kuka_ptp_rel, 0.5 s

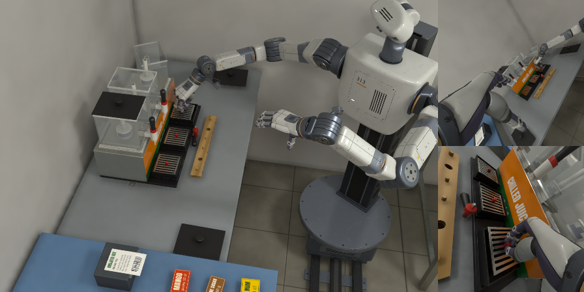R joints -29 58 37 80 -105 44 149, 405 -706 66, 12 -17 -98, 99 -6 13, 4, tips 14 36 124, 23 56 125, 6 55 124, -10 40 62, -21 40 56. L joints 84 7 -42 69 97 -82 -30, 573 -88 458, 0 -36 -93, 0 93 -36, 96, tips 15 12 123, 21 -106 124, 4 -106 125, -13 -107 122, -28 -104 102. Torso joints 620. Base. Camera 1476 496 1527, -50 -46 -73, -68 73 1

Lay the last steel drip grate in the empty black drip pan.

R: PTP_REL {A1 -1.54, A2 -0.90, A3 2.61, A4 2.01, A5 -0.67, A6 -0.03, A7 0.15}
R: GRIP(0.0)
R: SET_ring({ring_x -0.8, ring_y 0.8, ring_z -3.2})
R: SET_little({little_x -0.6, little_y 0.8, little_z -2.7})
L: PTP_REL {A1 -0.02, A2 0.06, A3 0.03, A4 0.11, A5 0.01, A6 -0.01, A7 0.05}
